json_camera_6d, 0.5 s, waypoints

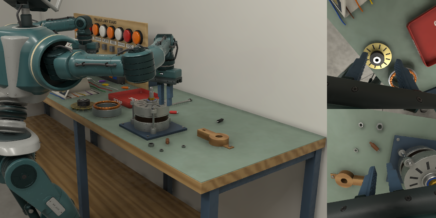R 7 -26 1505, 2 96 29, -84 -15 53, 22. L -354 -188 1958, 1 95 30, 99 3 -15, 56. Base. Camera 1412, 0 -96 -29
{"right": {"position": [0.007, -0.026, 1.505], "rotation": [-0.547, 0.253, -0.798, -0.837, -0.147, 0.527], "gripper": 0.022}, "left": {"position": [-0.354, -0.188, 1.958], "rotation": [0.158, -0.299, 0.941, 0.987, 0.034, -0.154], "gripper": 0.056}, "base": [0.000, 0.000, 0.000]}

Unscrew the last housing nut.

{"right": {"position": [-0.037, -0.020, 1.557], "rotation": [-0.801, 0.177, -0.572, -0.599, -0.233, 0.766], "gripper": 0.022}, "left": {"position": [-0.355, -0.187, 1.958], "rotation": [0.158, -0.299, 0.941, 0.987, 0.035, -0.154], "gripper": 0.056}, "base": [0.000, 0.000, 0.000]}
